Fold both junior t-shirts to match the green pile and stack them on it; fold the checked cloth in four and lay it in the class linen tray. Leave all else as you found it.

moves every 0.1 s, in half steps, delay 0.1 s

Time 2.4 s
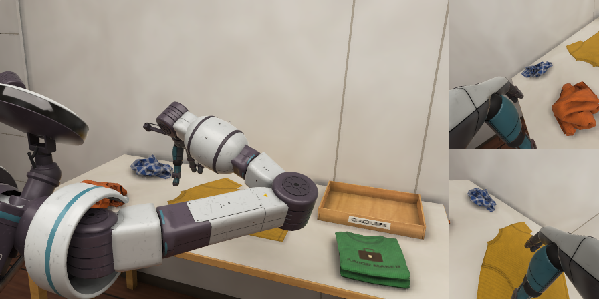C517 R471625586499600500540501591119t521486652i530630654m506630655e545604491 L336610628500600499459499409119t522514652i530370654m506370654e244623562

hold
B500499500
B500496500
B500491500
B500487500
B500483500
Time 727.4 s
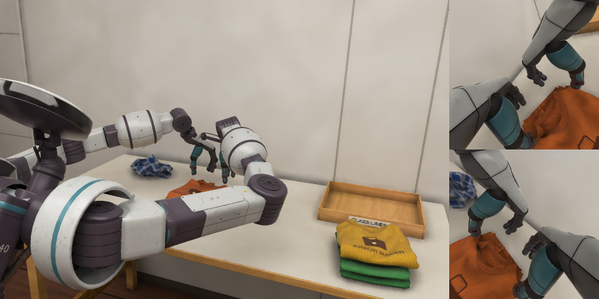C517 R507652653499600493522507597069t521513653i530603655m505603654e532618522 L481652670495600495423493437070t521487653i530397655m506397655e359611613

R497518497500502500500 L497518497500498500500
R497510499 L499510496
hold
hold
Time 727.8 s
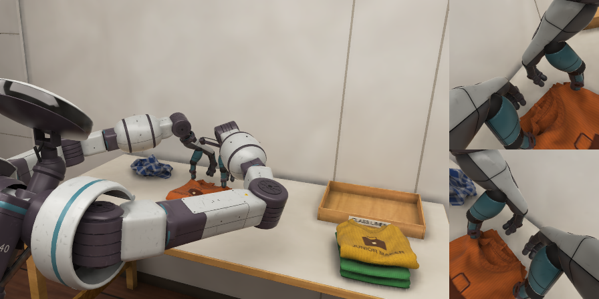C517 R507656652498600493524507597069t521513653i530603655m505603654e532620521 L480656670495600495424493436070t521487653i530397655m506397655e357614613

hold
R500506500 L500506500t500503500i500497500m500498500
R500512500e502496499 L500512500t500504500i500496500m500496500
R500518500e502498499 L497518499t500503500
R500518500e501506497 L497518499
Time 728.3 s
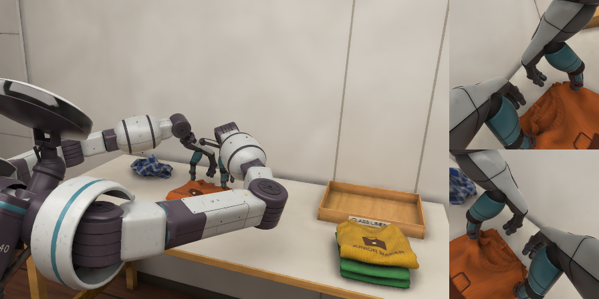C517 R507657652498600493524507597069t521513653i530603655m505603654e532620521 L480657669495600495424493436074t521489653i530395655m506395655e357614613

R500522500 L497518499
R500518500 L499518498500498500500
R500516500 L499518498
R500514500 L499514498
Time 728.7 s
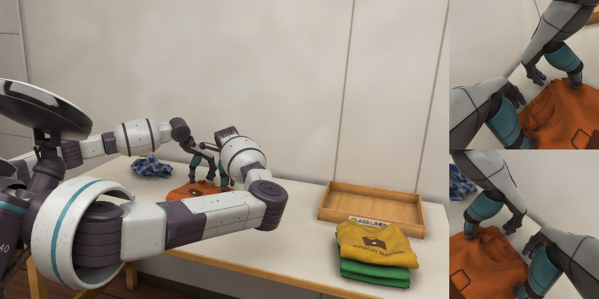C517 R507661652498600493524507597069t521513653i530603655m505603654e532621521 L480661669495600495424493435077t521490653i530393655m506393655e356616613

L497508499
hold
R500500500 L500500500
hold
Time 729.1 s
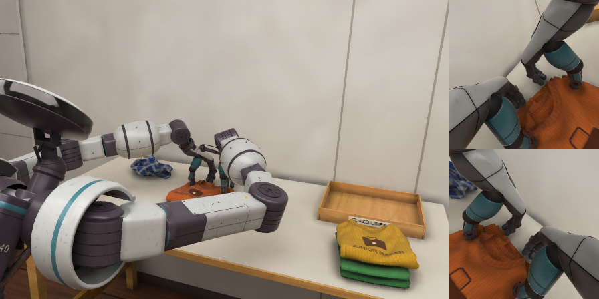C517 R507663652498600493524507597069t521513653i530603655m505603654e532622520 L479663669495600495424493435077t521490653i530393655m506393655e356618613

L500500500501500502500
hold
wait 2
R500502500 L502502499
R500506500 L502506499
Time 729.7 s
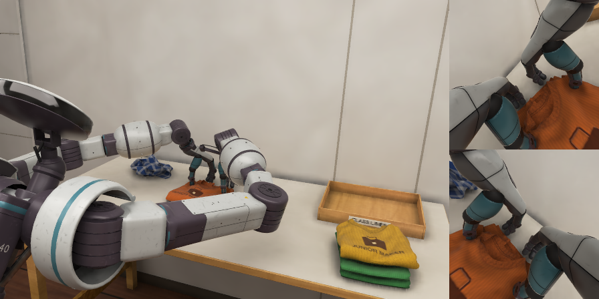C517 R507663652498600493524507597069t521513653i530603655m505603654e532622520 L479663669494600495424493435077t521490653i530393655m506393655e356617613

R500508500 L500508500
R500508500 L498506501
R500506500 L498506501
R500506500 L500506500
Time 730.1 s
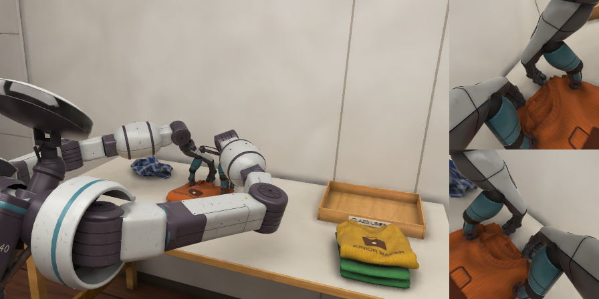C517 R507664652498600493524507597069t521513653i530603655m505603654e532623520 L479664669494600495424493435077t521490653i530393655m506393655e356618613

R500506500 L500508500
R500508500t501499500 Lt500501500
L500508500
R500508500
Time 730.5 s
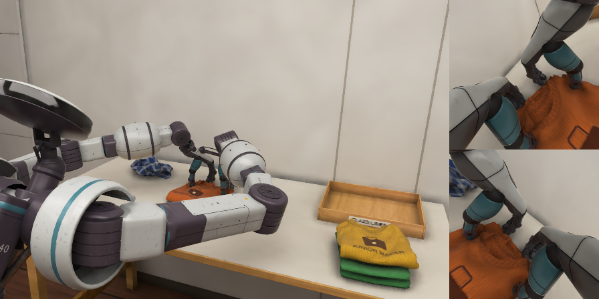C517 R507665652498600494524507597069t521513653i530603655m505603654e532624520 L479665669495600496424493435077t521490653i530393655m506393655e356618613

hold
Lm500501500
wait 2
Ri501500499
R500508500497498499500t500502500i501498500m500498500 Lt500498500i500501500m500502500
R499508496496498500500t500505500i500495500m500495500 L497508497498502501500t500495500i500504500m500505500
R496508495494498500500i500494500 L496506495497502503500
